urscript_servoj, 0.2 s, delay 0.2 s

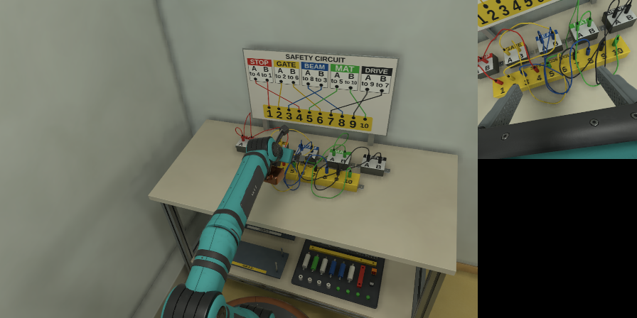R joints -5 -27 122 -15 39 -160, 543 7 236, 74 -10 -67, -13 -99 0, 110. Base. Camera -440 -353 1150, 66 38 -66, 39 -91 -14
servoj([-0.0900, -0.4755, 2.1353, -0.2618, 0.6722, -2.7886])
rq_move(0)
set_base([0.000, 0.000, 0.0000])

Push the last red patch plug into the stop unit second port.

servoj([-0.0782, -0.4524, 1.9535, -0.1487, 0.9938, -2.9003])
set_base([0.000, 0.000, 0.0001])
